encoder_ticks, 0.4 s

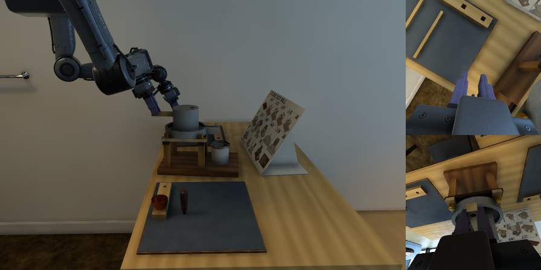R joints 18 -1 -66 90 -43 -101 -48, 325 83 236, 36 -17 -92, 43 90 0, 17. L joints -9 2 -3 98 1 -64 2, 467 241 177, 42 1 -91, 0 -100 -1, 23. Torso joints 720. Base. Camera 80 -1079 528, 34 88 -32, 93 -36 -1
2250,2042,1299,3077,1562,895,1505,17,1947,2068,2019,3163,2056,1319,2075,23,720,0,0,2048

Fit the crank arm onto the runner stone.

2254,2045,1309,3075,1558,902,1499,0,1947,2068,2019,3163,2056,1319,2075,23,720,0,0,2048
